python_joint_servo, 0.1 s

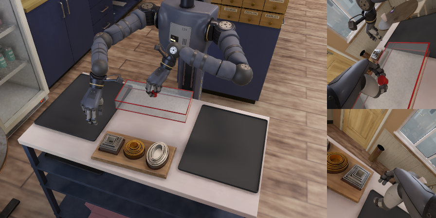R joints 81 18 -70 60 55 -68 31, 739 -99 131, 1 -1 -100, 99 17 1, 44, tips 15 17 124, 24 76 126, 7 76 126, -10 40 66, -21 39 59. L joints 85 37 -76 120 60 -83 61, 491 54 161, -1 0 -100, -93 37 1, 20, tips 15 -29 124, 24 -63 125, 7 -64 125, -10 -42 56, -22 -41 51. Torso joints 637. Base. Camera 1425 583 1039, -66 -34 -68, -47 88 2
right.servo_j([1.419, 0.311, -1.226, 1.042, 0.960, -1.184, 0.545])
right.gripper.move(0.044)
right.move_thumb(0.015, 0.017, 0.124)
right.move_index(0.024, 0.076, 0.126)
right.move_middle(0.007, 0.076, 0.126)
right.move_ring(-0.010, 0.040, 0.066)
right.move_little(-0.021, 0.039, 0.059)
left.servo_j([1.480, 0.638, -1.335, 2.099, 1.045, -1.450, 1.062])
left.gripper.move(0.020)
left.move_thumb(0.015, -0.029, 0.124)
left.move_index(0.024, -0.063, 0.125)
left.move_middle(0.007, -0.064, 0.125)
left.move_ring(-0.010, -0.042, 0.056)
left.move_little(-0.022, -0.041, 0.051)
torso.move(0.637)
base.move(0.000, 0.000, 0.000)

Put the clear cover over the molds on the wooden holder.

right.servo_j([1.396, 0.458, -1.196, 1.189, 0.991, -1.218, 0.525])
right.move_middle(0.006, 0.076, 0.126)
right.move_ring(-0.010, 0.040, 0.065)
right.move_little(-0.022, 0.039, 0.059)
left.servo_j([1.477, 0.633, -1.341, 1.962, 1.051, -1.369, 0.941])
left.gripper.move(0.005)
left.move_thumb(0.016, -0.043, 0.121)
left.move_index(0.023, -0.057, 0.123)
left.move_middle(0.006, -0.057, 0.123)
left.move_little(-0.021, -0.041, 0.052)
torso.move(0.639)
